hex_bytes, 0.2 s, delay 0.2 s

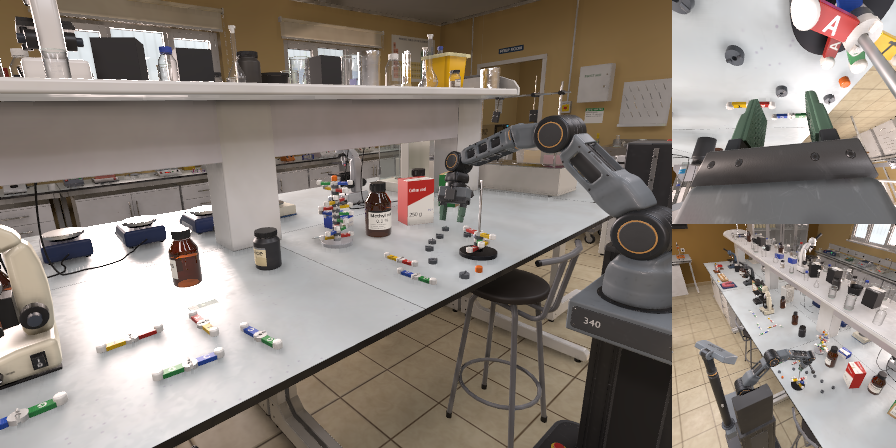R 378 338 1269, -17 96 -24, 81 0 -59, 50. Base. Camera 1369, -1 26 97, 100 5 0

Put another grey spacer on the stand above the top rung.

90D65082697958FA3278D800800800
